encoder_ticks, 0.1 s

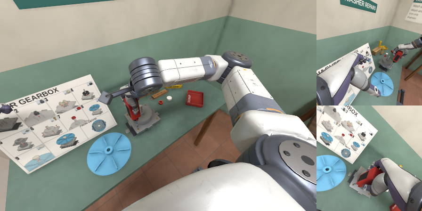R joints 85 42 -76 133 59 -92 77, 448 -90 230, -1 1 -100, 98 18 -1, 36, tips 15 21 124, 21 71 125, 5 72 125, -12 69 122, -28 68 109. L joints 48 71 -28 99 127 -74 7, 478 279 328, -32 -66 -68, -87 49 -7, 96, tips 15 12 123, 21 -106 124, 4 -106 125, -13 -107 122, -28 -104 102. Torso joints 686. Base. Head -28 48. Camera 119 -37 595, 59 -31 -74, -47 -88 0
3017,2531,1181,3562,2719,1002,2921,36,15,21,124,21,71,125,5,72,125,-12,69,122,-28,68,109,2599,2860,1726,3173,3492,1208,2131,96,15,12,123,21,-106,124,4,-106,125,-13,-107,122,-28,-104,102,686,0,0,2048,1729,2595

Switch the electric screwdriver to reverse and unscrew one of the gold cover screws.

3023,2530,1187,3561,2731,997,2919,21,16,54,113,21,52,120,4,62,122,-12,64,120,-28,68,109,2598,2862,1727,3174,3494,1209,2130,96,15,12,123,21,-106,124,4,-106,125,-13,-107,122,-28,-104,102,686,0,0,2048,1730,2595
